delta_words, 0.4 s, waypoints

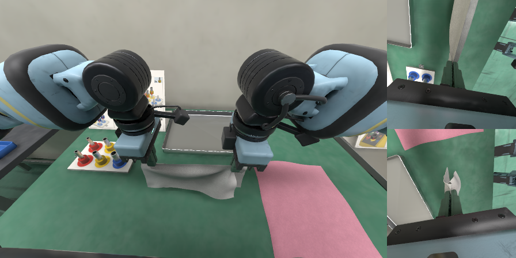R 103 281 171, 0 100 0, -8 0 -100, 2. L -107 286 189, -1 100 0, -7 0 -100, 2. Base. Head 3 43. Camera 479, 0 68 73, 100 0 0

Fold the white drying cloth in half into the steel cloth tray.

R right 11 up 1 away 60 tipaway 6 tipright 1 close 2 L right 9 up 1 away 61 tipaway 5 close 2 B500500500
